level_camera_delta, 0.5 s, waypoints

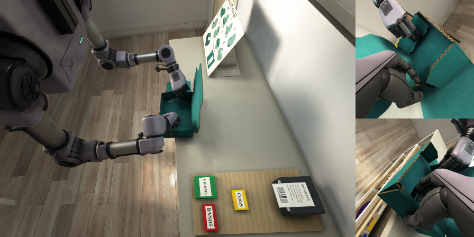R -75 718 405, 34 94 -8, 1 9 100, 38, tips 15 20 125, 23 73 125, 5 73 125, -11 40 66, -27 37 59. L -28 711 609, 37 93 -6, -7 9 99, 6, tips 15 -32 124, 22 -62 125, 5 -43 74, -11 -40 66, -27 -37 59. Base. Camera 1559, -7 83 55, 100 8 0

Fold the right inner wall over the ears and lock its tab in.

R500500500500500500498t500501499i500499500m500501500r500500499l500500500 L517502465508537492497t500501500i500509500m500500499r500500500l500499499 B500500500
